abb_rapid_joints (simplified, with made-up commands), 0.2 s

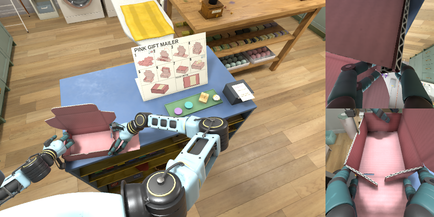R joints 59 57 -94 102 117 -33 19, 423 -87 828, 6 75 -65, 100 -7 0, 112, tips 18 -68 130, 19 82 121, -19 64 132, -19 -60 134. L joints 20 48 -60 124 -8 -60 -8, 479 119 862, 79 -17 -58, 3 97 -24, 5, tips 19 13 132, 19 -8 125, -19 -7 129, -19 44 132. Torso joints 711. Base. Camera 26 -212 1627, 53 -17 -83, -27 -96 2
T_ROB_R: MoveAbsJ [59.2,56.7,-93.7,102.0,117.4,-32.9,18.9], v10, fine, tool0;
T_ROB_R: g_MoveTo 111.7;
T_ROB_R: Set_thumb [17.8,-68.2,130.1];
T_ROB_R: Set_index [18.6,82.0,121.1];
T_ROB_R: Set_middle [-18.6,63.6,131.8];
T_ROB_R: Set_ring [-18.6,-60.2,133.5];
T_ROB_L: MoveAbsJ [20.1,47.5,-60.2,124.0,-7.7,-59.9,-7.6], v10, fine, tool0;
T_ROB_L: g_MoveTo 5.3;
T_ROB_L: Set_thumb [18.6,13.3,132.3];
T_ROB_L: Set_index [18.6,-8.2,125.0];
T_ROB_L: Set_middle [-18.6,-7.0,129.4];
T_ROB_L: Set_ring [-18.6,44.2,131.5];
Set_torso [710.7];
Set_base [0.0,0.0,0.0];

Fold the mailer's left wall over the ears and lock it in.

T_ROB_R: MoveAbsJ [58.8,56.1,-93.8,101.2,117.5,-32.8,18.4], v20, fine, tool0;
T_ROB_R: Set_thumb [18.1,-63.7,131.8];
T_ROB_R: Set_index [18.6,78.6,123.2];
T_ROB_R: Set_middle [-18.6,64.5,131.6];
T_ROB_R: Set_ring [-18.6,-65.2,131.9];
T_ROB_L: MoveAbsJ [20.0,47.0,-60.2,123.1,-7.7,-59.2,-7.1], v20, fine, tool0;
T_ROB_L: g_MoveTo 0.0;
T_ROB_L: Set_thumb [18.6,0.2,127.3];
T_ROB_L: Set_index [18.6,0.0,120.0];
T_ROB_L: Set_middle [-18.6,7.6,121.6];
T_ROB_L: Set_ring [-18.6,44.2,131.4];
